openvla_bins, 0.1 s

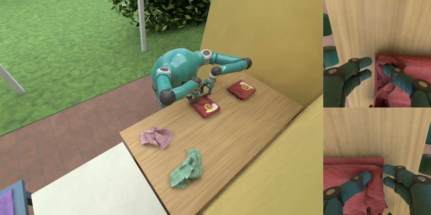R 256 -55 1257, 6 52 85, -59 -67 45, 19, tips 0 -19 145, 12 17 147, -12 17 146. L 364 -121 1314, -19 65 73, 57 68 -46, 18, tips 0 18 145, 12 -17 147, -12 -17 147. Base. Camera 1763, 2 -65 -76

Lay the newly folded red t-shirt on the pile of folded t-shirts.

126 126 128 131 126 129 39 128 128 128 128 128 128 128 128 128 127 125 128 130 127 130 37 128 128 128 128 128 128 128 128 128 128 128 128
